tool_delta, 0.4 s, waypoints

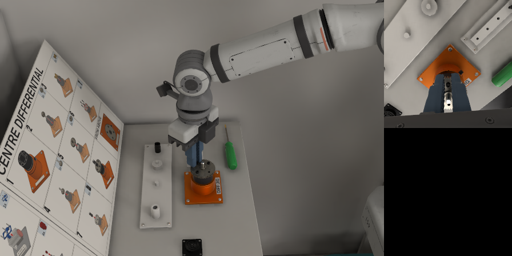R -8 715 727, 0 100 0, 64 1 77, 9. Base. Camera 794, -1 65 76, 100 2 0

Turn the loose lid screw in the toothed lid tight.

R497495500500500398491 B500500500
